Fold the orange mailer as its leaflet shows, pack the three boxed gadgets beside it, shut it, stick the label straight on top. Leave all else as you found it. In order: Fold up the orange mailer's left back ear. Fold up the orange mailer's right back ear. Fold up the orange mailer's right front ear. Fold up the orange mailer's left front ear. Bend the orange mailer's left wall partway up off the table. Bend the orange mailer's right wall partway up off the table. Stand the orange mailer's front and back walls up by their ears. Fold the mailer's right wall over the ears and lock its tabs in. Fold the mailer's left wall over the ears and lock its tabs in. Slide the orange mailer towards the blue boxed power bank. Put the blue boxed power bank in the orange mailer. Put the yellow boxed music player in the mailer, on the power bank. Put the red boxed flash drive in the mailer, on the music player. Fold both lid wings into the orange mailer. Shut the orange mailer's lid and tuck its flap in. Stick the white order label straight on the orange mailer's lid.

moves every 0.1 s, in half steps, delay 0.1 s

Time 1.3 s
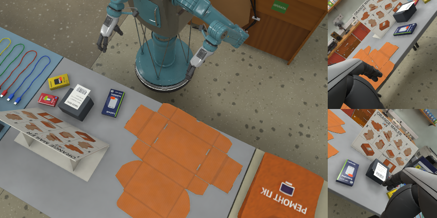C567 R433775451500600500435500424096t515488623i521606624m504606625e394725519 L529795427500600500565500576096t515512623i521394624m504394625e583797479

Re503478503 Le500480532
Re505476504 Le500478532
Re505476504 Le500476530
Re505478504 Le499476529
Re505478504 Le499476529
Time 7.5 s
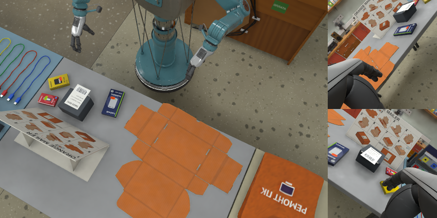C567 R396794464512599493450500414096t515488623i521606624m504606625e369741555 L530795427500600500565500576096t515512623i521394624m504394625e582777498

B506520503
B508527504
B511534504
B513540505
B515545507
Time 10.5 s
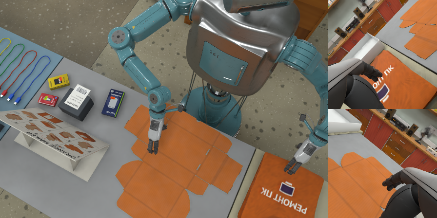C567 R489794340513599495461500408096t515488623i521606624m504606625e450741427 L626795321500600500554500584096t515512623i521394624m504394625e668777398

hold
hold
Lt502499500i500499499
Lt527482502i501494497m500494499
Lt554452492i503477488m500480496
Lt558424473i504470481m500466487
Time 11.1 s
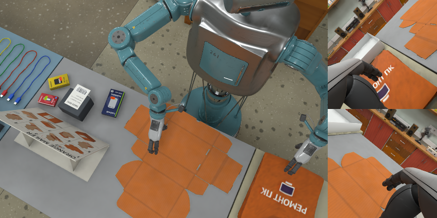C567 R489794340513599495461500408096t515488623i521606624m504606625e450741426 L626795320500600500554500584095t541497625i522387621m504387625e668777398

Lt528409455i504472479m500466484
Lt491424457m500477485
Lm500488490
Lt483484492i500501500
Lt493501504i495518515m500513509
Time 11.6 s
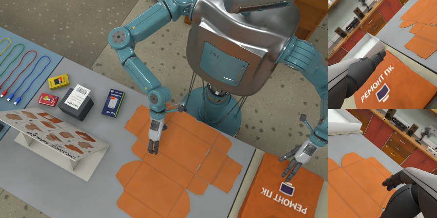C567 R489794340513599495461500408096t515488623i521606624m504606625e450741426 L626795320500600500554500584028t560399576i526360601m504351606e668777398

Lt494517511i491549527m500559519
Lt486531513i491577523m501596493
Lt474543505i496574510m502588459
Lt470542494i500550498m502549452
Lt477529492i502522496
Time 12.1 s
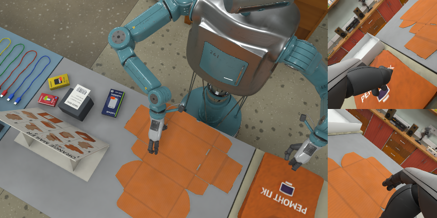C567 R489794340513599495461500408096t515488623i521606624m504606625e450741426 L626795320500600500554500584000t535439586i517445626m506455584e668777398

Lt488515495i500505499
Lt494503498i500502499m500501496
Rt502501500i500501499 Lt498502499i500502499m500500498
Rt527518502i501506497m500506499
Rt554548492i503523488m500519496 Lt499501500
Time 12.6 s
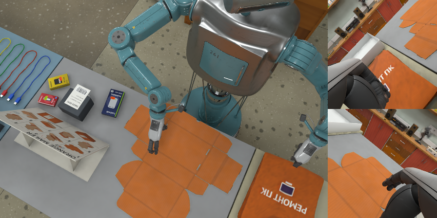C567 R489794340513599495461500408096t521491624i521607624m504607625e450741426 L626795320500600500554500584000t522455580i517453624m506456575e668777398

Rt558576473i504530481m500534487
Rt528591455i504528479m500535484 Lt499500500
Rt491576457m500527482
Rm500513489
Rt485515493i500499500 Li500498501
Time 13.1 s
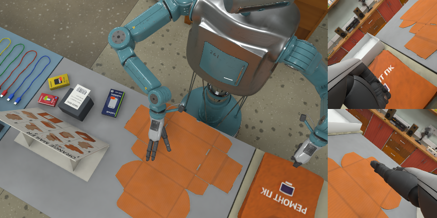C567 R489794340513599495461500408032t566598577i526640601m504650606e450741426 L626795320500600500554500584000t521456580i518454624m506456575e668777398

Rt493498504i495482515m500486511
Rt494483511i491451527m500441521
Rt485469512i491423523m501403497
Rt474458504i496426510m502411461
Rt471460495i500450498m502449453
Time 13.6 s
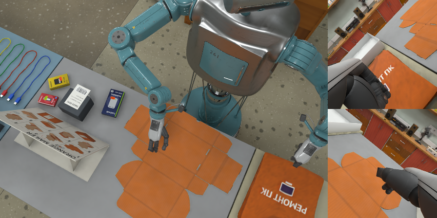C567 R489794340513599495461500408000t545574588i516570629m505558608e450741426 L626795320500600500554500584000t521456580i518452625m506456575e668777398

Rt479472493i502479496
Rt486484495i500494498
Rt494494498i500498500m500499494
R497504497t496497498 L483502494
R493516489i500499500 L442510478503504503500
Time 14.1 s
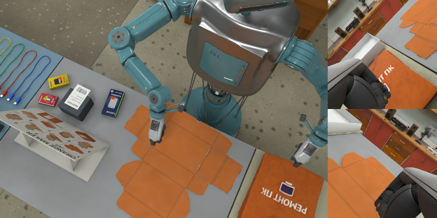C567 R488794340513599495461500408000t522545581i517549625m506543575e450741426 L625795320500600500554500584000t521456580i518452625m506456575e668777397

R489528483 L405516463506506506500
R484532480 L391520459506506508500
R484530480 L389520460504506508500
R487528481 L391518461506506508500e444520422
R487530481 L391518459506506508500e432522426
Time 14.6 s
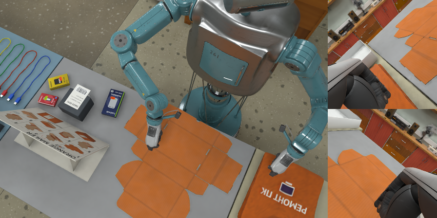C567 R484803335513599495461500408000t521545580i517548625m506543574e453744424 L595801309493600506559499581000t521456580i518452625m506456575e659781376

R486530480 L390518458506508508500e425520434
R487530483 L387518460505508510500
R488532485 L388518462503506510500
R491534489 L389520460504506508500
R494534492 L387520460506506508500
